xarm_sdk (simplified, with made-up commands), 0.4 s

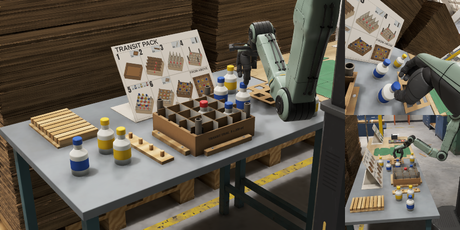R 601 -206 146, 12 -7 -99, 87 -47 14, 41, tips 19 26 148, 31 86 150, 8 86 150, -13 49 79. Base. Camera -815 994 780, 78 -48 -39, -53 -85 -2
arm.set_servo_cartesian([601.3, -206.4, 146.2, 172.0, 0.2, 61.7])
arm.set_gripper_position(302)
arm.move_thumb(19.5, 25.9, 148.4)
arm.move_index(30.9, 86.0, 150.0)
arm.move_middle(7.8, 85.8, 150.1)
arm.move_ring(-13.3, 48.8, 79.3)
base.move(0.0, 0.0, 0.0)

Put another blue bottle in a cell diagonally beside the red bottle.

arm.set_servo_cartesian([603.9, -206.6, 120.4, 172.0, 0.2, 61.6])
arm.set_gripper_position(198)
arm.move_thumb(19.6, 31.6, 148.4)
arm.move_index(30.9, 77.2, 150.0)
arm.move_middle(7.7, 76.9, 150.1)
arm.move_ring(-13.3, 48.9, 78.9)
